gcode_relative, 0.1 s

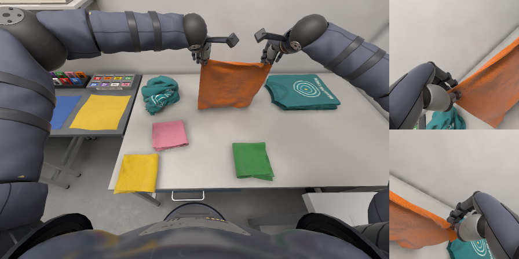R 660 -280 1107, 24 -3 -97, 96 -13 24, 0, tips 12 48 121, 22 54 125, 6 59 127, -12 49 122, -28 50 109. L 659 -41 1108, 24 -5 -97, -95 20 -24, 0, tips 19 -46 122, 21 -60 127, 3 -50 123, -12 -48 122, -28 -50 109. Base. Head 0 56. Camera 122 0 1428, 56 0 -83, 0 -100 0

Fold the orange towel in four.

T1 G91 G1 X-5.9 Y0.3 Z-7.4
T2 G91 G1 X-6.1 Y-0.2 Z-7.7 A0.0 B0.5 C0.0 S0.0
